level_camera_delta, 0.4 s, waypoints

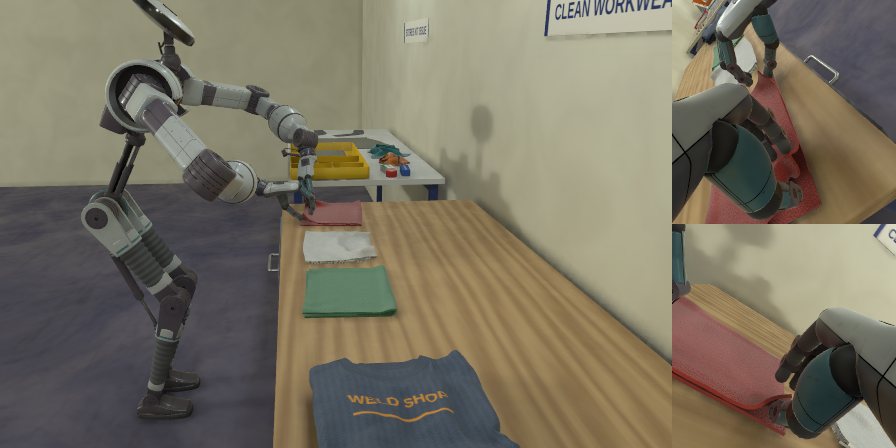R -117 572 2046, 54 84 0, 84 -54 -1, 25, tips 21 36 153, 30 81 154, 6 81 154. L -108 577 2274, 20 98 -2, 2 2 100, 40, tips 22 -28 153, 30 -88 154, 6 -88 154. Base. Camera 1417, 0 29 96, 100 0 0

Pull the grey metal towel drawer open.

R500500500500500500502t500499501i500502500m500502500 L500500508500500500503t500501500i500498500m500499500 B500500500
